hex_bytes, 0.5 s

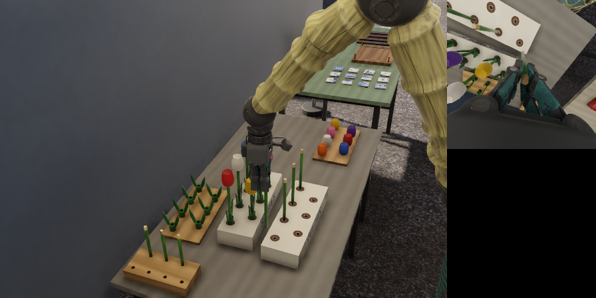R 65 766 1030, 0 100 0, -28 0 -96, 8. Base. Camera 1043, -3 53 85, 100 5 0

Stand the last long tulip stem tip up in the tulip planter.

8777C99CD800800800FFF800800800
